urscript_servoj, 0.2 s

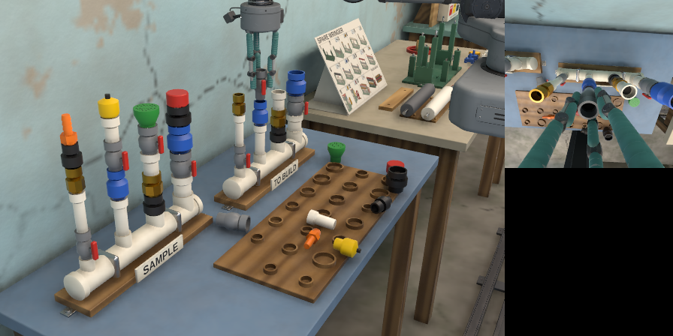R joints 48 -59 76 14 -145 -109 -1, 675 -20 1060, -1 0 -100, 72 -69 -1, 35. Torso joints 914. Base. Camera -55 1245 1504, 46 -78 -43, -86 -51 0
servoj([0.8370, -1.0229, 1.3352, 0.2513, -2.5281, -1.8978, -0.0100])
rq_move(185)
set_torso([0.914])
set_base([0.000, 0.000, 0.0000])

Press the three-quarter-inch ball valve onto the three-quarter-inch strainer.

servoj([0.8251, -1.0103, 1.3105, 0.2726, -2.5275, -1.9045, -0.4087])
rq_move(255)
set_torso([0.907])
set_base([0.000, 0.000, 0.0002])
